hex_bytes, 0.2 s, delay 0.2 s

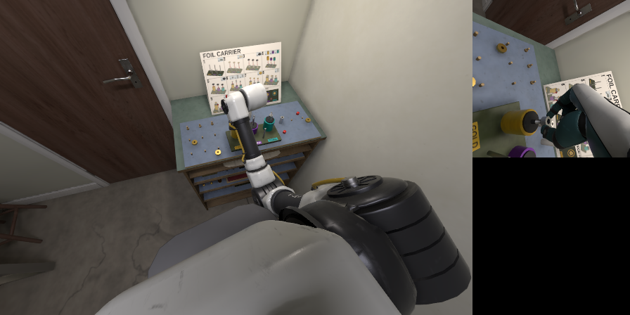R 0 516 521, 21 93 31, -82 0 57, 5, tips 16 33 124, 15 61 126, 7 44 66, -10 42 59, -22 41 54. Base. Camera 672, 0 86 52, 100 0 0

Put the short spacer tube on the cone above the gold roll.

80A7FF811801960801FFF800800800800800800800800800800800800800800800800800800
